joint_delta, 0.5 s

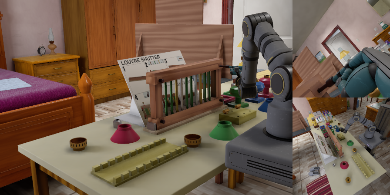R joints 35 48 -13 109 10 -79 87, 469 -409 209, 96 -24 12, -27 -93 26, 0, tips 17 37 68, 15 40 104, 5 36 62. Torso joints 520. Base. Camera -262 1007 479, 64 -72 -25, -75 -66 -3

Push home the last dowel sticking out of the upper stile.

R491516510460512524483500t501500500i500500500m500500500 B500500500
